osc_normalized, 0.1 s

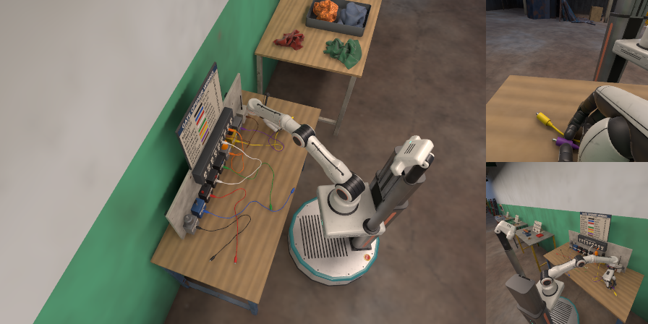R 330 -609 0, -27 -38 -88, -77 63 -4, 0, tips 24 52 155, 26 80 156, 10 63 92, -14 59 83, -31 58 75. Base. Camera 560 721 1819, 2 -50 -87, -100 5 -5

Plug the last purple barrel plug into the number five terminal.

[-0.004, -0.001, 0.002, 0.000, 0.000, 0.000, 1.00, 0.000, 0.007, 0.000, 0.000, -0.006, 0.000, 0.000, 0.000, 0.000, 0.000, 0.000, 0.000, 0.000, 0.000, 0.000, 0.000, 0.000, 0.000]
